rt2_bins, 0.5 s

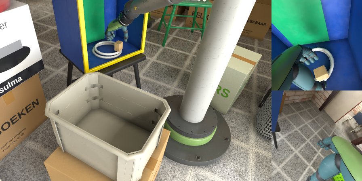R 342 -497 827, 0 0 -100, 100 0 0, 96, tips 15 -12 123, 21 106 124, 4 106 125, -13 107 122, -28 104 102. L 476 -45 541, -10 -28 -95, -97 26 3, 61, tips 15 -9 124, 21 -85 125, 4 -85 125, -12 -85 122, -27 -88 109. Camera 244 903 1024, 9 -75 -65, -98 -19 8

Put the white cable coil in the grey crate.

0 128 128 128 128 128 128 0 128 128 128 128 128 128 128 128 128 128 128 128 128 128 128 125 128 105 125 127 132 97 128 123 128 128 133 128 128 133 128 128 132 128 128 133 128
